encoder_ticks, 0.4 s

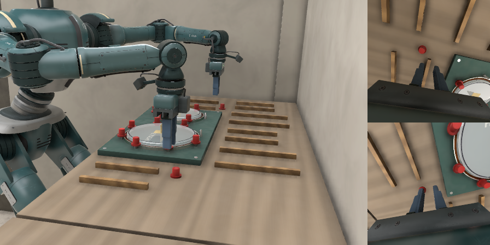R joints 86 28 -81 70 -96 95 30, 569 -171 75, 0 0 -100, -20 98 1, 23. L joints 106 78 -108 92 -87 88 29, 430 474 77, 0 0 -100, 26 -97 0, 24. Torso joints 280. Base. Camera 988 -949 372, -42 86 -27, 89 45 3
3022,2362,1130,2843,957,3134,2388,23,3259,2931,821,3098,1063,3047,2380,24,280,0,0,2048

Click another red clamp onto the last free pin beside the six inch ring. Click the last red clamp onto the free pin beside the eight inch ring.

3019,2333,1122,2717,944,3111,2263,23,3227,2901,820,2995,1068,3018,2305,24,280,0,0,2048
